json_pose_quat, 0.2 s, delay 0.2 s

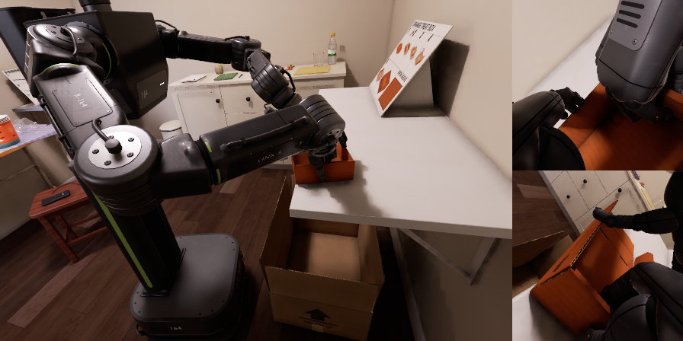R 551 -191 842, 21 3 -98, 2 100 4, 3, tips 12 28 105, 19 43 105, 5 44 105, -8 36 47, -19 35 43. L 547 -114 865, 3 -1 -100, -99 14 -3, 81, tips 12 31 89, 18 -110 89, 4 -111 90, -11 -111 87, -26 -105 70. Base. Camera 462 -683 1169, -11 85 -52, 99 5 -13
{"right": {"position": [0.551, -0.191, 0.842], "rotation": [0.106, 0.014, 0.994, 0.018], "gripper": 0.003, "thumb": [0.012, 0.028, 0.105], "index": [0.019, 0.043, 0.105], "middle": [0.005, 0.044, 0.105], "ring": [-0.008, 0.036, 0.047], "little": [-0.019, 0.035, 0.043]}, "left": {"position": [0.547, -0.114, 0.865], "rotation": [0.009, -0.654, 0.756, -0.015], "gripper": 0.081, "thumb": [0.012, 0.031, 0.089], "index": [0.018, -0.110, 0.089], "middle": [0.004, -0.111, 0.090], "ring": [-0.011, -0.111, 0.087], "little": [-0.026, -0.105, 0.070]}, "base": [0.000, 0.000, 0.000]}

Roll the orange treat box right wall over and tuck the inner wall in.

{"right": {"position": [0.552, -0.191, 0.854], "rotation": [0.106, -0.005, 0.994, 0.019], "gripper": 0.014, "thumb": [0.012, 0.022, 0.104], "index": [0.020, 0.052, 0.105], "middle": [0.005, 0.053, 0.105], "ring": [-0.008, 0.036, 0.048], "little": [-0.018, 0.035, 0.045]}, "left": {"position": [0.553, -0.086, 0.897], "rotation": [0.025, -0.612, 0.789, -0.039], "thumb": [0.012, 0.031, 0.090], "middle": [0.003, -0.093, 0.098]}}
